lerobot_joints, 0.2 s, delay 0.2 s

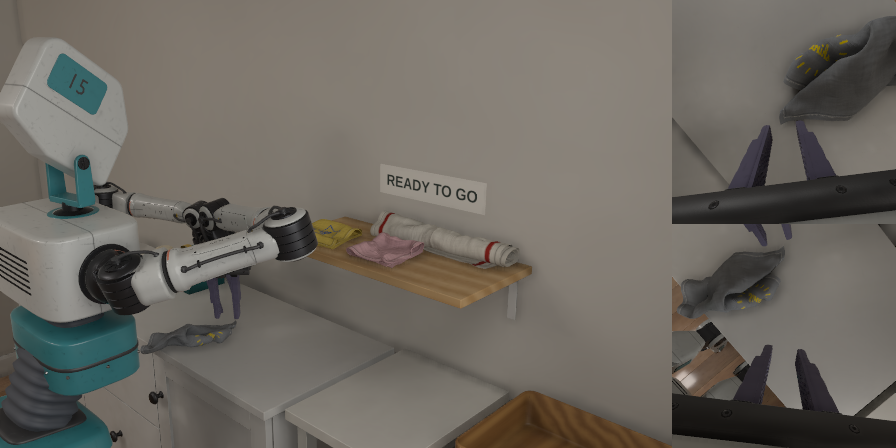R joints 111 42 -100 129 -83 75 45, 364 -102 171, 14 14 -98, 66 -75 -1, 34. L joints 88 32 -91 102 -98 76 -52, 489 67 100, 17 -18 -97, -81 53 -24, 35. Torso joints 305. Base. Camera -529 -1360 839, 68 68 -29, 71 -71 -1
{"right_j1.pos": 110.9, "right_j2.pos": 41.8, "right_j3.pos": -100.3, "right_j4.pos": 128.7, "right_j5.pos": -83.3, "right_j6.pos": 74.9, "right_j7.pos": 45.1, "right_grip.pos": 27, "left_j1.pos": 87.8, "left_j2.pos": 31.8, "left_j3.pos": -90.8, "left_j4.pos": 101.9, "left_j5.pos": -98.3, "left_j6.pos": 75.6, "left_j7.pos": -52.3, "left_grip.pos": 28, "t1.pos": 305.4, "forward.pos": 0.0, "left.pos": 0.0, "turn_left.pos": 0.0}

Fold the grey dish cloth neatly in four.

{"right_j1.pos": 110.9, "right_j2.pos": 41.8, "right_j3.pos": -100.3, "right_j4.pos": 128.7, "right_j5.pos": -83.3, "right_j6.pos": 74.9, "right_j7.pos": 45.1, "right_grip.pos": 27, "left_j1.pos": 86.5, "left_j2.pos": 21.0, "left_j3.pos": -93.7, "left_j4.pos": 87.5, "left_j5.pos": -94.1, "left_j6.pos": 82.5, "left_j7.pos": -53.9, "left_grip.pos": 28, "t1.pos": 305.4, "forward.pos": 0.1, "left.pos": -0.1, "turn_left.pos": 0.0}
